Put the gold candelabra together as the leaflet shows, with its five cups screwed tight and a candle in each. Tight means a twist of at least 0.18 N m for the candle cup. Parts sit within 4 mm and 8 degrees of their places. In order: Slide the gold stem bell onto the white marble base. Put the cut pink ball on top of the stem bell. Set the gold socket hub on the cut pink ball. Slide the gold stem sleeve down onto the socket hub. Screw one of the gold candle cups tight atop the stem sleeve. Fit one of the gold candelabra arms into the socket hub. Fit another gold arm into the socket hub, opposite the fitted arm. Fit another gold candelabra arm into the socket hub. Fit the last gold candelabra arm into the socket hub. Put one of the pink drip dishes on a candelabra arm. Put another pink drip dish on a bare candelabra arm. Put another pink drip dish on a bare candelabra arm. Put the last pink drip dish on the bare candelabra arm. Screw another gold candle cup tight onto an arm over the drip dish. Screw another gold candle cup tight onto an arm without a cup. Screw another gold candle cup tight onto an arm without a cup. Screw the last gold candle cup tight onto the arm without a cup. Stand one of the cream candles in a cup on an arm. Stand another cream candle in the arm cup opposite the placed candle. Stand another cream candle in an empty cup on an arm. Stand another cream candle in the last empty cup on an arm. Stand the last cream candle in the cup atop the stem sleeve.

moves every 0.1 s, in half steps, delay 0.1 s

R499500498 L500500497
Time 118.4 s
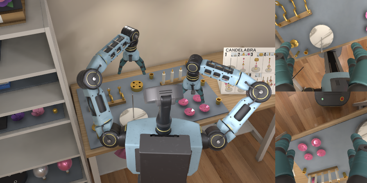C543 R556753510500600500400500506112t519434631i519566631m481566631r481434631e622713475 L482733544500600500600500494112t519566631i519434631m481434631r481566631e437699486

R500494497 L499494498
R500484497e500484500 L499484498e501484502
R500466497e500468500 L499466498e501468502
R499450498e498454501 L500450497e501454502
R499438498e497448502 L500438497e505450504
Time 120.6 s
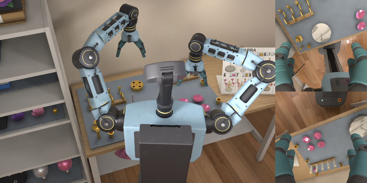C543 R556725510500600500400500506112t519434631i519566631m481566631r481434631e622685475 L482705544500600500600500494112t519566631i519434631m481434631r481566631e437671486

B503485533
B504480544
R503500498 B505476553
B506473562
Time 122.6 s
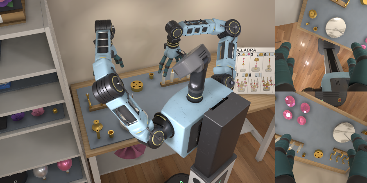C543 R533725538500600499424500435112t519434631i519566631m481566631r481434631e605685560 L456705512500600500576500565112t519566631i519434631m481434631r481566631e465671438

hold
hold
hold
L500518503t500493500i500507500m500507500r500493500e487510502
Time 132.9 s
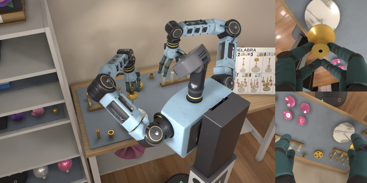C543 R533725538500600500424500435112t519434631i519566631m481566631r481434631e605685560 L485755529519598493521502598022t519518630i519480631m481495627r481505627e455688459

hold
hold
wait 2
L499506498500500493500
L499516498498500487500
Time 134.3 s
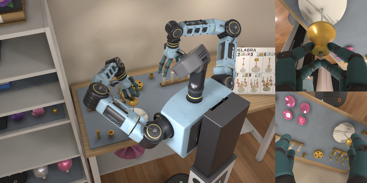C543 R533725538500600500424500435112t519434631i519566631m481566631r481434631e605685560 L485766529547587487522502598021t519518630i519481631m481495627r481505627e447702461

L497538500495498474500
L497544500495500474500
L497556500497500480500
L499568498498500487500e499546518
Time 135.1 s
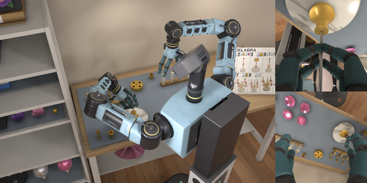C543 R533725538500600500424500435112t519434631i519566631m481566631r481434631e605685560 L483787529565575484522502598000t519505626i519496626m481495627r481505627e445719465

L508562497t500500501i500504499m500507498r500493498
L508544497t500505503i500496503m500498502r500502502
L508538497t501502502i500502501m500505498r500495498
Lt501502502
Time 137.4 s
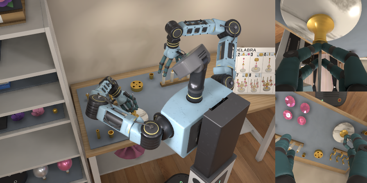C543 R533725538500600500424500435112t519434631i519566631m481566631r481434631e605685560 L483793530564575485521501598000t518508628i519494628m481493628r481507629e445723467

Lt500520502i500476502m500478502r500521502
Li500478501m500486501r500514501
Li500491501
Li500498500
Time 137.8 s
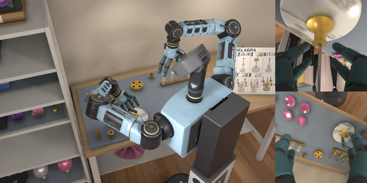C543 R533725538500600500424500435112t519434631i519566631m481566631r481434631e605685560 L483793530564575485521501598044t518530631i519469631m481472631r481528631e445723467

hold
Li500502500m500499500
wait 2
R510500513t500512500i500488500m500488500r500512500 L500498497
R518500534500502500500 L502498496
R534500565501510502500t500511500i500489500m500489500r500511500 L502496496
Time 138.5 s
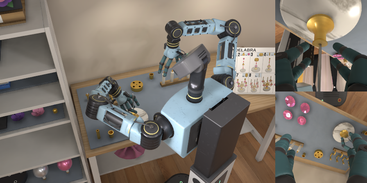C543 R533725539500600500424500435111t519437632i519564632m481564632r481436632e605686560 L483793530564575485521501598044t518530631i519470631m481470631r481530631e445723467

R546500590501518502500t500510499i500490499m500490499r500510499 L500496497
R559500614504532502500t500511500i500490500m500490500r500510500e559544508 L491486502
R564500624506544501500t500511500i500489500m500489500r500511500e558544504 L480474503
R566498630507554502500t500512500i500489500m500489500r500511500e553542500 L468464501
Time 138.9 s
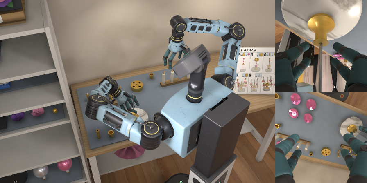C543 R540725553499600500418499442081t519452631i519549631m481549631r481451631e614693562 L482792530564575485521501598044t518530631i519470631m481470631r481530631e445723466

R568498632508560501500t500510500i500489500m500489500r500511500e543540500 L460460490500498503500
R568498632508562501500t500505500i500491500m500491500r500509500e532532499 L449462466502490509500
R568500632509562498500t500504500i500496500m500496500r500504500e523526500 L438464439502482519500
R566510630509560498500i500497499m500497499r500503499e514522502 L428468409503470530500
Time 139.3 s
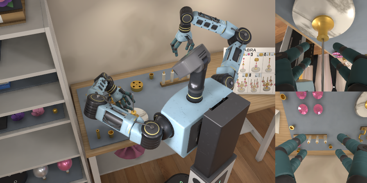C543 R552725578498600503404499474057t519464631i519537631m481537631r481463631e622700562 L476785529563577487519501598044t518530631i519470631m481470631r481530631e443719463

R564524627509562498500t500510498i500488498m500488498r500512498e510518503 L421470389503460540500
R561548620509562498500t500504499i500494499m500494499r500506499e509526506 L422474378501456547500e475464335
R556572610510562497500t500498500i500501500m500501500r500499500e508530507 L424476377498454550500e487494337
R552594601510560497500t500495501i500505501m500505501r500495501e506532508 L424478377494454548500e498520346
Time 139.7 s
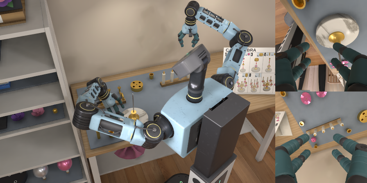C543 R564729601500600506401499511042t519471630i519529630m481529630r481471630e625704562 L462780511546589500497501600044t518530631i519470631m481470631r481530631e437709437

R547606595509560496500 L424480380491454547500e510530362
R544614587509562496500 L430484385487456545500e516540385
R539618581509562496500 L436486396484460542500
R538622577509562496500e483532518 L450490418484468532500
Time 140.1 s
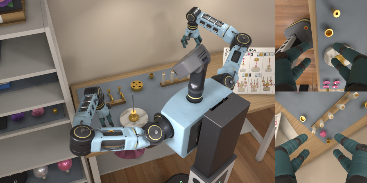C543 R572747619506599509411501547051t519466631i519534631m481534631r481466631e625710564 L448777490517598506468500595044t518530631i519470631m481470631r481530631e438714411

R536626573508560497500e476538521 L464492439487478522500
R534630572508560497500e465536524 L482496466491488512500
R532630569506560495500e452534526 L492498483
R530622563506558495500e441528528 L498500494
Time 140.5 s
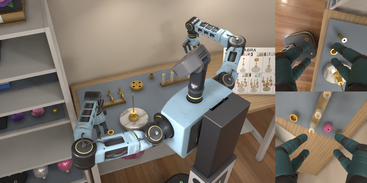C543 R579770632512599509435501576052t519466631i519534631m481534631r481466631e621715568 L440775478501600501454500589044t518530631i519470631m481470631r481530631e441718401

R527612555506552495500e435532527
R521588541506540495500
R515562529505528496500
R507534515504516499500
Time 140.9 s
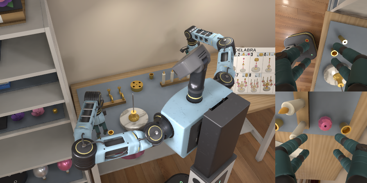C543 R584790642518598506463501593052t519466631i519534631m481534631r481466631e610721573 L440775478501600500453501588044t518530631i519470631m481470631r481530631e441718401

hold
hold
hold
R502498499
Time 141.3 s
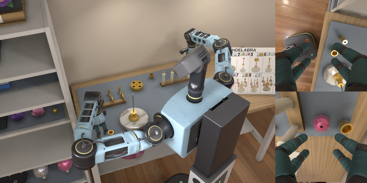C543 R585795644519598506469500595052t519466631i519534631m481534631r481466631e607723574 L440775478501600500453501588044t518530631i519470631m481470631r481530631e441718401

hold
hold
L500500497
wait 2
R500516497
R500536497500502500500
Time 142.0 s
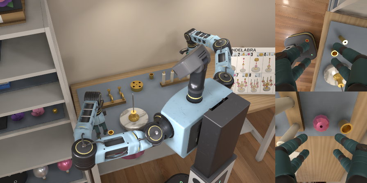C543 R585795645519598506469500595052t519466631i519534631m481534631r481466631e607723574 L440776478501600500453501588044t518530631i519470631m481470631r481530631e441718401

R499560496
R499570496
R500564497
R500550497
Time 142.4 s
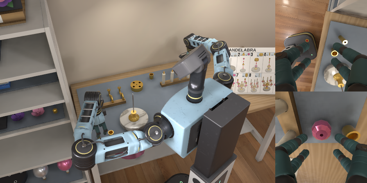C543 R585806644519598506470500595052t519466631i519534631m481534631r481466631e605727574 L440776478501600500453501588044t518530631i519470631m481470631r481530631e441718401

R500528497 L500500497
R500512497
hold
hold
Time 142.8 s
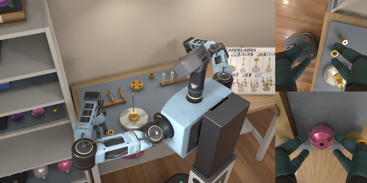C543 R585811644519598506470500595052t519466631i519534631m481534631r481466631e603731574 L440776478501600500453501588044t518530631i519470631m481470631r481530631e441718401

hold
hold
hold
R502496496
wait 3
Rt500506500i500494500m500494500r500506500
Rt500512500i500488500m500488500r500512500
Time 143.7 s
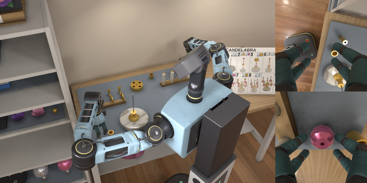C543 R585811644519598506470500595052t519466631i519534631m481534631r481466631e603731574 L440776478501600500453501588044t518530631i519470631m481470631r481530631e441718401

Rt500512500i500488500m500488500r500512500
R500498497t500503500i500501500m500487500r500513500
Ri500497499m500493500r500507500
Rt500507498i500488497m500494498r500506498
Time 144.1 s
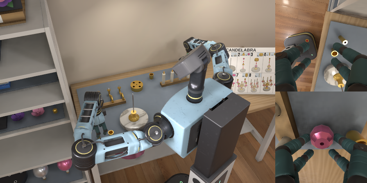C543 R585811644519598506470500595042t519473632i519531632m481522631r481478631e603730574 L440776478501600500453501588044t518530631i519470631m481470631r481530631e441718401

Rt500512497i500479495m500489495r500511495
Rt500515495i500475493m500486493r500514493
R500494497i500476493
R498478497t500516496i500475493m500492497r500508497
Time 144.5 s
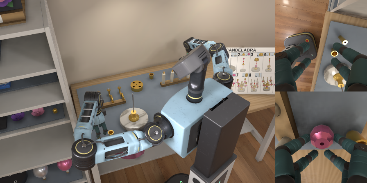C543 R585811644519598506470500595040t519474631i519530631m481511628r481489628e603731574 L440776478501600499453501588044t518530631i519470631m481470631r481530631e441718401

R493458498500498500500
R478428497500496500500m500497500r500503500
R458404494500492500500e494454499
R438384494500484500500
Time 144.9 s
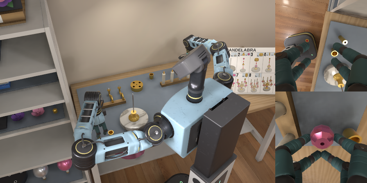C543 R583804644519598506469500595040t519474631i519530632m481507626r481493626e605728574 L440776478501600499453501588044t518530631i519470631m481470631r481530631e441718401

R424376493500474500500
R414374493500466500500
R410376491500460500500
R405380484499458498500
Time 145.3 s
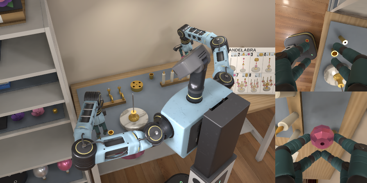C543 R571783644518598509456499590040t519474631i519530632m481507627r481493627e602719574 L440776478501600499453501588044t518530631i519470631m481470631r481530631e441719401

R401386475499456498500e444454495
R394398463500456500500e447456493
R388410449500454500500e450458490
R386426436500456500500e453464488
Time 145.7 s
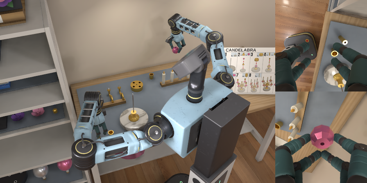C543 R553763640515598513434500575040t519474631i519530632m481507627r481493627e594710573 L439776478501600499453501588044t518530631i519470631m481470631r481530631e441718401

R385438424498456501500e455466487
R385454414498456501500
R386464406498456501500
R388476399500456500500
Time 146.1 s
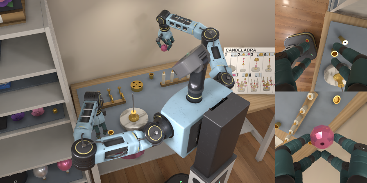C543 R532751628511598517415500553040t519474631i519530632m481507627r481493627e586704571 L439776478501600499453501588044t518530631i519470631m481470631r481530631e441718401

R390486395500456500500e454484485
R392494391498454501500e451488485
R395498389498454501500e447490483
R400500385498456501500e445492481
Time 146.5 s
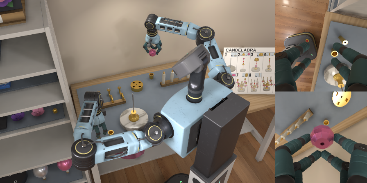C543 R511748610506598520404500528040t519474631i519530632m481507627r481493627e578701569 L439776478501600499453501588044t518530631i519470631m481470631r481530631e441718401

R403500383498456501500e442492476
R408500379498456501500e441494475
R414498374498454501500e441494472
R422500368498456501500e444494470
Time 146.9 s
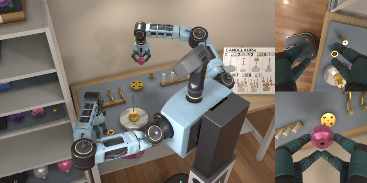C543 R493748589501598520400501500040t519474631i519530632m481507627r481493627e568699565 L439776478501600499453501588044t518530631i519470631m481470631r481530631e441718401

R434500364498456501500e451494469
R452500358498456501500e464492472
R470500355498456501500e472490476 L503498500
R485502358498458501500e479490479
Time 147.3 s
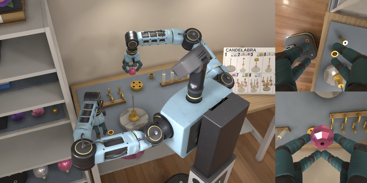C543 R480748564495598520404501473040t519474631i519530632m481507627r481493627e559697559 L439776477501600500453501588044t518530631i519470631m481470631r481530631e441718401

R495508371498462501500e480492480
R498516401498470501500
R499520433498478501500
R502516466498486501500
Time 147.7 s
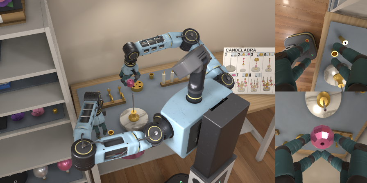C543 R477749541491598518413501451040t519474631i519530632m481507627r481493627e555696555 L439776477501600500453501588044t518530631i519470631m481470631r481530631e441718401

hold
hold
hold
hold
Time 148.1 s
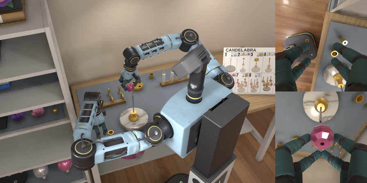C543 R477751537489598517416500445040t519474631i519530632m481507627r481493627e555696555 L439776478501600500453501588044t518530631i519470631m481470631r481530631e441718401

hold
hold
hold
R504500502
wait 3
R504498499
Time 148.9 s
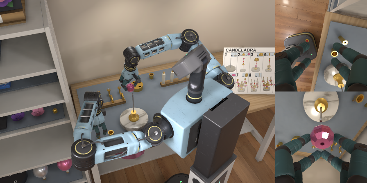C543 R477752537489598517416500446040t519474631i519530632m481507627r481493627e555696555 L439776478501600500453501588044t518530631i519470631m481470631r481530631e441718401

R506500495
R510502493
R511502492498500501500
R511502492
R511502492
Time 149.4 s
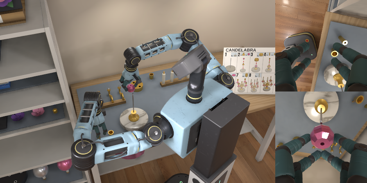C543 R478752536489598517416500446040t519474631i519530632m481507627r481493627e555696556 L439776478501600500453501588044t518530631i519470631m481470631r481530631e441718401

R511504492
R511504492
R510504493
R508506494
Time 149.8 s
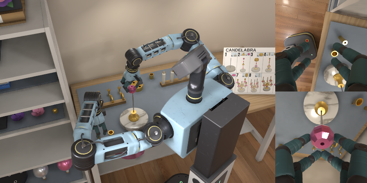C543 R479753535489598516416499446040t519474631i519530632m481507627r481493627e556696556 L439776478501600500453501588044t518530631i519470631m481470631r481530631e441718401

R506508495
R505510496
R504512499
R504512499
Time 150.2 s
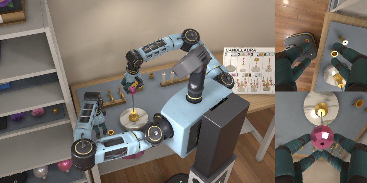C543 R480754534489598516416499446040t519474631i519530632m481507627r481493627e556697557 L439776478501600500453501588044t518530631i519470631m481470631r481530631e441718401

R503512500
R502510499
R503510498
R504510499
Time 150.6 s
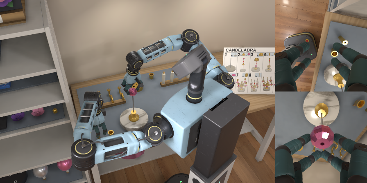C543 R480757534489598516416499446040t519474631i519530632m481507627r481493627e556698557 L439776478501600500453501588044t518530631i519470631m481470631r481530631e441718401

R504510499
R503506500
hold
R503500500
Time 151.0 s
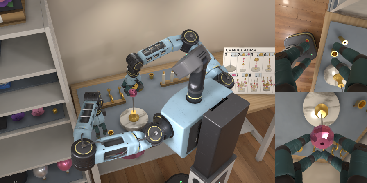C543 R480759534489598516416499446040t519474631i519530632m481507627r481493627e556699557 L439776478501600500453501588044t518530631i519470631m481470631r481530631e441718401

hold
hold
R503504498505500504500
R505512496510500507500
R505518496516500511500e501488494
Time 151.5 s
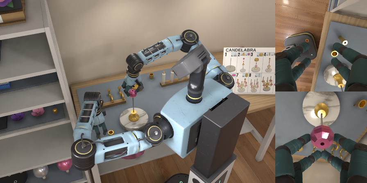C543 R480759534488598518416499446040t519474631i519530632m481507627r481493627e556699557 L439776478501600500453501588044t518530631i519470631m481470631r481530631e441718401

R506522495518500514500e500486493
R506524495520500513500e497486490
R506526495521500514500
R506526495521500514500
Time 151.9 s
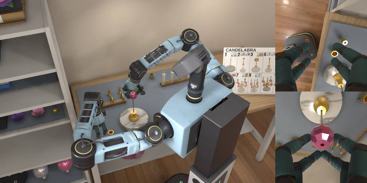C543 R480764533480594529416499446040t519474631i519530632m481507627r481493627e556696556 L439776478501600500453501588044t518530631i519470631m481470631r481530631e441718401

R506526495521500514500
R506526495521500514500
R506526495521500514500
R506528495521500514500
